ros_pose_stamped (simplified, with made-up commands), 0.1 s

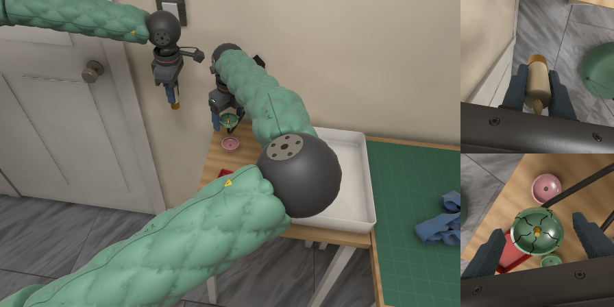R 864 -321 147, 0 0 -100, 91 -43 0, 84. L 825 -162 220, 0 0 -100, -98 -19 0, 24. Camera 164 -612 852, 61 25 -75, 38 -93 0
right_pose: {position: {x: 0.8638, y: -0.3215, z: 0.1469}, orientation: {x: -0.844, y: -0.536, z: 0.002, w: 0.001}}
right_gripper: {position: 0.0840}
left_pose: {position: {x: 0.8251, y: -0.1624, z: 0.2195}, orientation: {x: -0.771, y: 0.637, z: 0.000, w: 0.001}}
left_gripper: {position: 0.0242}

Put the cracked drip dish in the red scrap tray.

right_pose: {position: {x: 0.8632, y: -0.3215, z: 0.1484}, orientation: {x: -0.844, y: -0.536, z: 0.002, w: 0.001}}
left_pose: {position: {x: 0.8252, y: -0.1626, z: 0.2196}, orientation: {x: -0.771, y: 0.637, z: 0.001, w: 0.001}}
left_gripper: {position: 0.0182}
